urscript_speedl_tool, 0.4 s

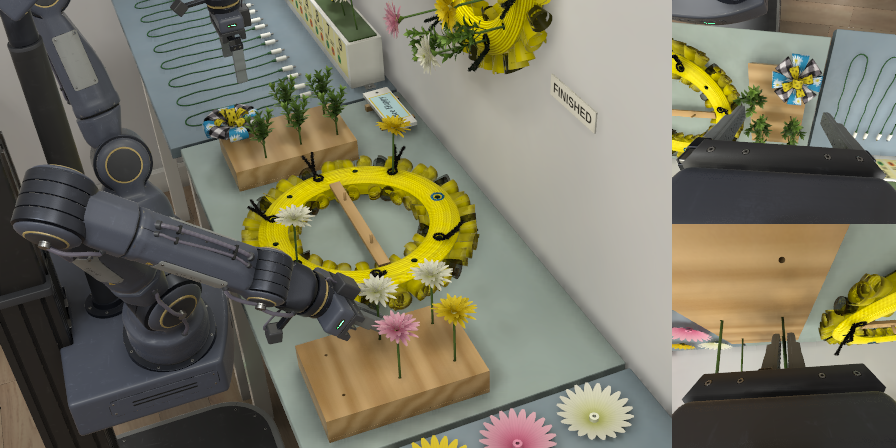R -42 1047 1106, 66 71 27, -37 0 93, 9. L -294 901 1722, 0 100 0, -32 0 95, 110. Base. Camera 1136, -6 61 79, 99 10 0

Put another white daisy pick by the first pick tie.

speedl(in_tool([-0.010, -0.001, -0.010, 0.00, 0.00, 0.00]), a=5) # right
rq_move(255) # right
speedl(in_tool([0.000, 0.000, 0.000, 0.00, 0.00, 0.00]), a=5) # left
rq_move(0) # left
set_base([0.000, 0.000, 0.000])
